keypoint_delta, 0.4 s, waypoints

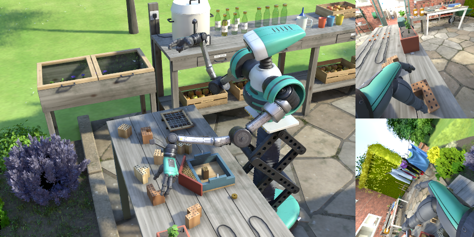R -15 766 2064, -10 -10 -99, -98 15 9, 96, tips 15 -12 123, 24 105 124, 6 106 125, -10 40 66, -21 39 59. L -127 1169 1340, -46 87 -18, -38 0 93, 96, tips 15 12 123, 24 -105 124, 6 -106 125, -10 -40 66, -21 -39 59. Base. Camera 1263, -2 52 86, 100 4 0

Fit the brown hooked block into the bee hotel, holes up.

R500500500t500500500i499500500m500500500r500500500l500500500 L474491516499500497501499497t500500500i499500500r500500500l500500500 B500500500
